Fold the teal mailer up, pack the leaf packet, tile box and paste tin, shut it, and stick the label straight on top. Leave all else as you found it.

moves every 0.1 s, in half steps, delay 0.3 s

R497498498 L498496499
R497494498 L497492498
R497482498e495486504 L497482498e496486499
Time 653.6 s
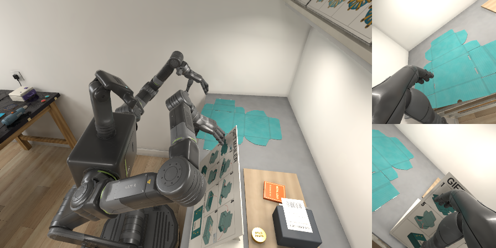C539 R516644397500600500600500499096t515488623i521606624m504606625r487607622l472604602e494602318 L508647500500600500400500501096t515512623i521394624m504394625r487393622l472396602e434654520

R496468499501500498500e490472503 L495468496501500498500e493470500
R494454498e486460502 L494454498e487454500
R495448496e485456503 L494446498e483440502
R498442496e485450503 L498440499e479428504
R500446497e484450505 L500444497e480428503
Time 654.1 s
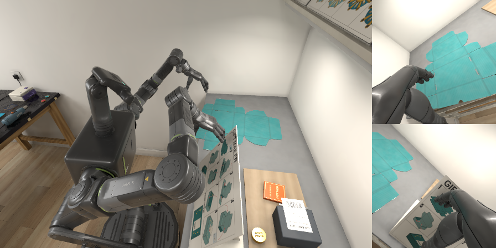C539 R516639398500600500600500499096t515488623i521606624m504606625r487607622l472604602e493599318 L508643500500600500400500501096t515512623i521394624m504394625r487393622l472396602e433651520

R498454499e486454505 L500452497e483440502
R498454499e486456505 L500452497e484442501
R498458499e489458504 L501456498e486448502
R500456497e489458504 L500454497e487446500
R500458497e490458503 L501458496e490452500
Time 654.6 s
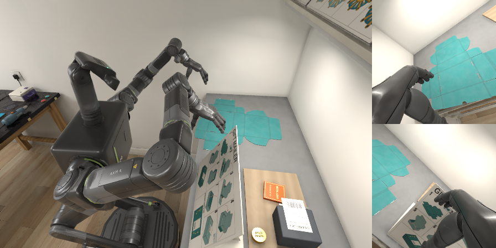C539 R515626397500600500600500499096t515488623i521606624m504606625r487607622l472604602e488587318 L507630500500600500400500501096t515512623i521394624m504394625r487393622l472396602e428633521

R500458497e490456503 L501456496e493452500
R500456497e492456504 L502454497e496454499
R500452497e492454504 L501450498e500454497
R500454497e492452504 L501452498e501458498
R501456498e494454505 L501454498e501460498
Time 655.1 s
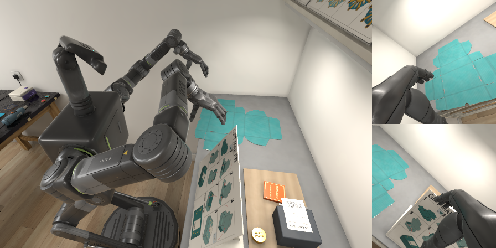C539 R515615397500600500600500499096t515488623i521606624m504606625r487607622l472604602e486576318 L508619499500600500400500501096t515512623i521394624m504394625r487393622l472396602e425619521

R501454498500500500500e494454505 L502454497e501458498
R500458497e496458505 L501456496e498458499
R500468497e498462503 L500466497e489456502
R500482497e500476503 L500480497e489468502
Le494486501
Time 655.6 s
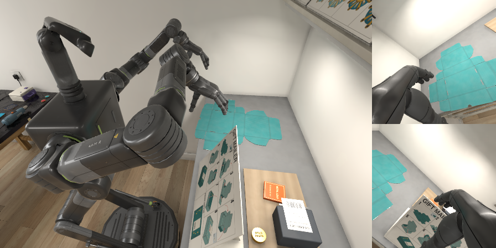C539 R516604398500600500600500499096t515488623i521606624m504606625r487607622l472604602e484564318 L508608500500600500400500501096t515512623i521394624m504394625r487393622l472396602e426608520

hold
L498496499500500500500
hold
hold
R519504472494514501500
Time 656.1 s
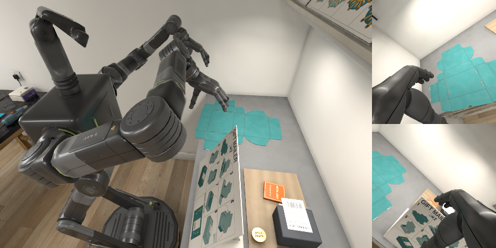C539 R516601397500600500600500499096t515488623i521606624m504606625r487607622l472604602e484560318 L508605500500600500400500501096t515512623i521394624m504394625r487393622l472396602e425602520

R542512449490526500500
R554518436487534500500
R553518437486534499500
R551518436486534499500
R550518438486534499500
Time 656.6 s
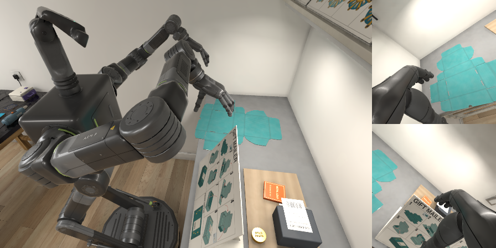C539 R521603391500600496599500488096t515488623i521606624m504606625r487607622l472604602e484560317 L508605500500600500400500501096t515512623i521394624m504394625r487393622l472396602e425602520

R550518438486534499500
R553518437486532499500
R553520437486532499500
R549518439487532500500
R529510462490520500500
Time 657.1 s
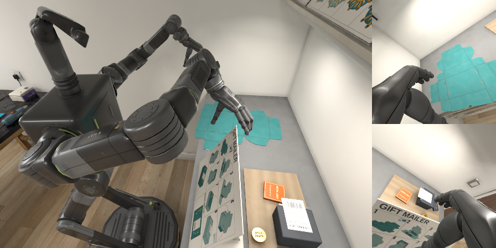C539 R535608375497599484591496459096t515488623i521606624m504606625r487607622l472604602e485561318 L508605500500600500400500501096t515512623i521394624m504394625r487393622l472396602e425602520

R511502483496508499500
hold
hold
hold
hold
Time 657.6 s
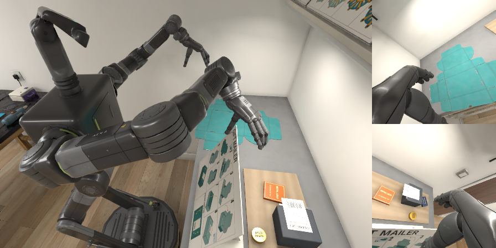C539 R543611366493597477583493444096t515488623i521606624m504606625r487607622l472604602e486564321 L508605500500600500400500501096t515512623i521394624m504394625r487393622l472396602e425602520

hold
R498496496
hold
R495496496
hold
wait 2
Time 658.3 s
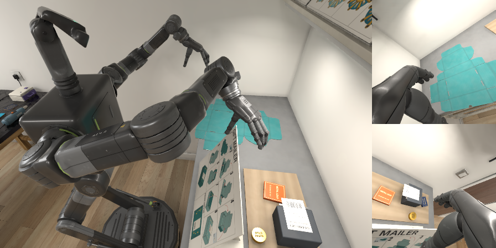C539 R543611365493597477583493444096t515488623i521606624m504606625r487607622l472604602e486564321 L508605500500600500400500501096t515512623i521394624m504394625r487393622l472396602e425602520

L525528487500506503500t500496501i500505501m500505500r500505500l500503502
L552558474502512504500t500489503i500506502m500503501
L570578468501518506500t500499500i500503501m500501500r500501500l500501501
L570578471502518504500t499500500m500502500r500501500l500501501
L569576469502516504500t500502499
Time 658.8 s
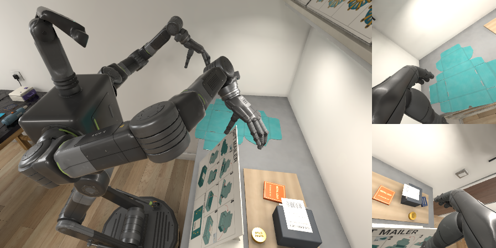C539 R543611365493597477583492444096t515488623i521606624m504606625r487607622l472604602e486564321 L511608498499600500400499503096t515509624i521398625m504397625r488396622l472397603e426604520

L564574468502516504500
L564574468500516503500
L566576470500516503500
L566576470502516504500
L565576471502516504500
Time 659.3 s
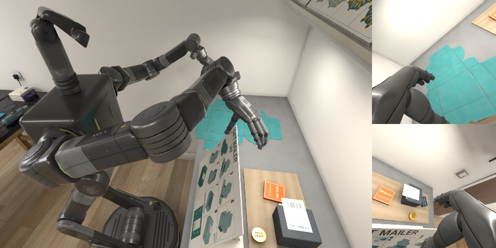C539 R543611365493597477583493444096t515488623i521606624m504606625r487607622l472604602e486564321 L529628491494600502402494518093t515507624i521400626m504399626r488398622l472399604e442616513

L566574470502516504500
L566574470500518503500
L566574470503518502500
L565576471503516502500
L566576470502516504500
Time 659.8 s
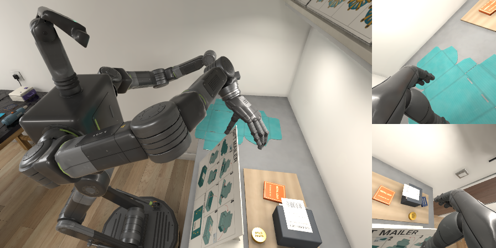C539 R543611365493597477583493444096t515488623i521606624m504606625r487607622l472604602e486564321 L546649484490599503406489532093t515507624i521400626m504399626r488398622l472399604e456624502

L562570472500514503500
L537544481502510501500
L513516492
hold
hold
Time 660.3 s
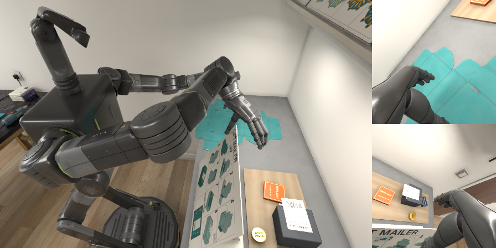C539 R543611365493597477583493444096t515488623i521606624m504606625r487607622l472604602e486563321 L563668478487599506412486545093t515507624i521400626m504399626r488398622l472399604e471626487

hold
hold
L498496496
L498494496
L498492496
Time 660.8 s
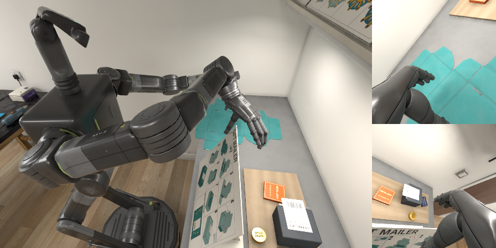C539 R543611366493597477583492444096t515488623i521606624m504606625r487607622l472604602e486563321 L563669478487599507412486546093t515507624i521400626m504399626r488398622l472399604e473626484

hold
hold
hold
hold
R497488498e499486504 L497486498e502496491
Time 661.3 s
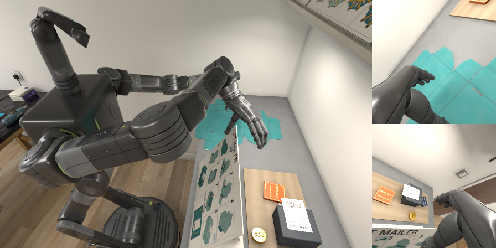C539 R543611365493597477583493444096t515488623i521606624m504606625r487607622l472604602e486563321 L563668477487599506412486546093t515507624i521400626m504399626r488398622l472399604e473626484

R497472498e496470505 L497472498e505490481
R497464498e495460506 L497464498e505482476
R497472498e498468506 L497474498e505486476
Re499484504 Le505496481
R498498499 L497498498500500500500
hold
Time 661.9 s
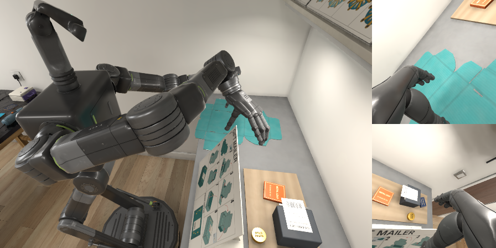C539 R543605365493597477583492444096t515488623i521606624m504606625r487607622l472604602e485557322 L563663477488599506412486546093t515507624i521400626m504399626r488398622l472399604e473623481

hold
hold
hold
B500503499
B499510498
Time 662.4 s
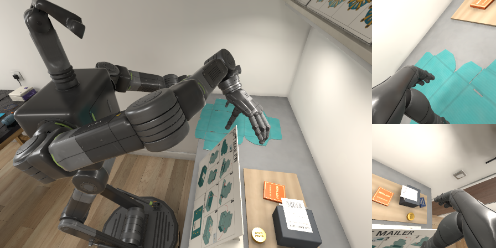C539 R543606366493597477583493444096t515488623i521606624m504606625r487607622l472604602e485556322 L563663477487599506412486546093t515507624i521400626m504399626r488398622l472399604e474624480

B499518496
B498527494
B498535492
B497542490
B497548489
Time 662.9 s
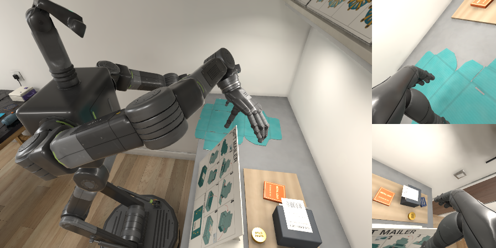C539 R543606368493597478582493443096t515488623i521606624m504606625r487607622l472604602e484556325 L564662480488599507413486546093t515507624i521400626m504399626r488398622l472399604e474624483

B497552488
B497556487
B497557486
R498498499 B497557486
B496555487
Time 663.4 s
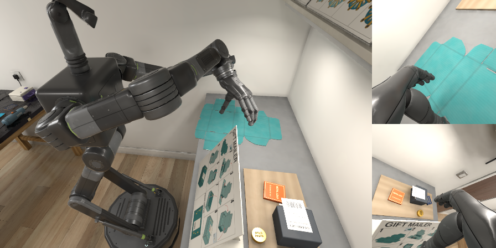C539 R541605389492597477580493440096t515488623i521606624m504606625r487607622l472604602e481556346 L566663500488599507414486550093t515507624i521400626m504399626r488398622l472399604e477624504

B496554488
L498496496 B497550488
B498545489
B498539491
B498533493
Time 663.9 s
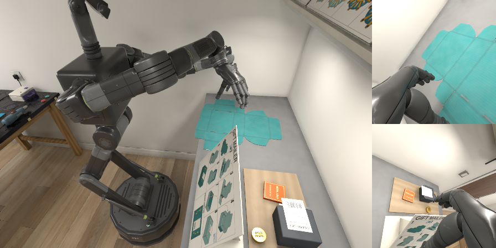C539 R539605413491597478577492436096t515488623i521606624m504606625r487607622l472604602e477556373 L571663523488599507417486554093t515507624i521400626m504399626r488398622l472399604e481624531

B498524494
B498515496
B499507498
hold
hold
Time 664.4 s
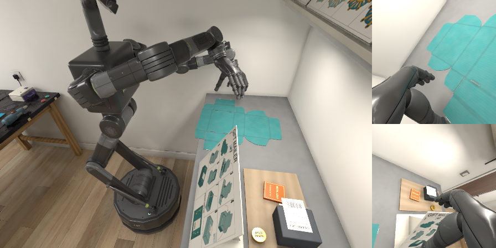C539 R540606428490597478575492434096t515488623i521606624m504606625r487607622l472604602e476556390 L574663536488599508419486557093t515507624i521400626m504399626r488398622l472399604e486624548

hold
hold
hold
hold
hold
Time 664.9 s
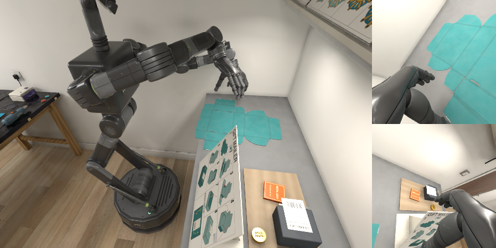C539 R540606427490597478575493434096t515488623i521606624m504606625r487607622l472604602e476556392 L574663536488599508419486557093t515507624i521400626m504399626r488398622l472399604e486623550

hold
hold
hold
E499500
E485508
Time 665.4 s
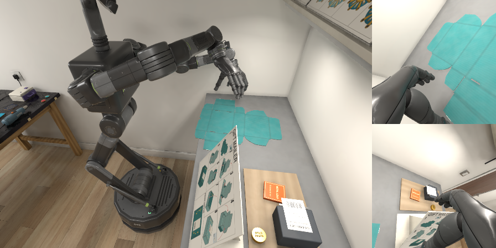C539 R539605428490597478575493434096t515488623i521606624m504606625r487607622l472604602e476556392 L574663536488599508419486557093t515507624i521400626m504399626r488398622l472399604e486624550

E458524
E428541
E410552
E414549
E439535
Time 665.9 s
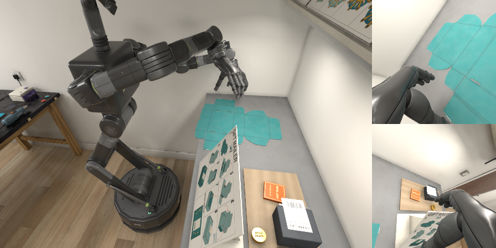C539 R539605428490597478575493434096t515488623i521606624m504606625r487607622l472604602e476556392 L574663536488599508419486557093t515507624i521400626m504399626r488398622l472399604e486624550

hold
hold
hold
hold
hold
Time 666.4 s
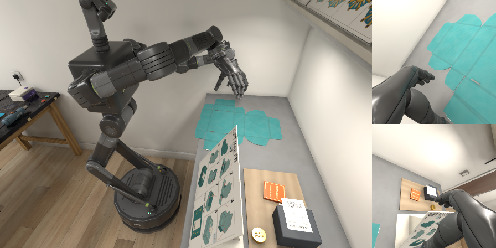C539 R539605428490597478575493434096t515488623i521606624m504606625r487607622l472604602e476556392 L574663536488599508419486557093t515507624i521400626m504399626r488398622l472399604e486624550

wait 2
R496502500502500500500
R496512508508500500500
R495526522520502501500
R494544536532504502500e506520492
R489560551544508505500e507526488
R480568567554512505500e509534485
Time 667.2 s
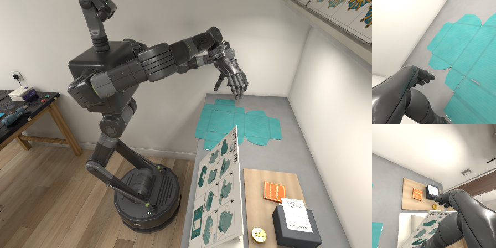C539 R539607429490598482575495434096t515488623i521606624m504606625r487607622l472604602e476557392 L574663536488599508419486557093t515507624i521400626m504399626r488398622l472399604e486624550

R471570584566520510500e511546481
R464566598575528517500e509552477
R457560610585538523500e508560472
R451544617590548532500e506562472
R447524617595560544500e502572466
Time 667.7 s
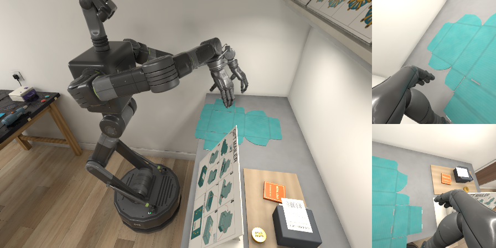C539 R535623448484595528566531431096t515488623i521606624m504606625r487607622l472604602e478565388 L574663536488599508419486557093t515507624i521400626m504399626r488398622l472399604e486624550

R451498611599568556500e500574468
R460478598598576570500e496580468
R475462577593580584500e488582463
R493452554590584598500e484584465
R510454527589584610500e480586467
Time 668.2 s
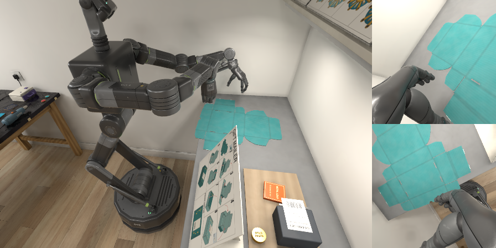C539 R523628480492538592512592463096t515488623i521606624m504606625r487607622l472604602e479581381 L574663536488599508419486557093t515507624i521400626m504399626r488398622l472399604e486623550

R526458502585582616500
R538476476581578621500
R543494457578572625500
R546514441576568625500
R540534432571562619500
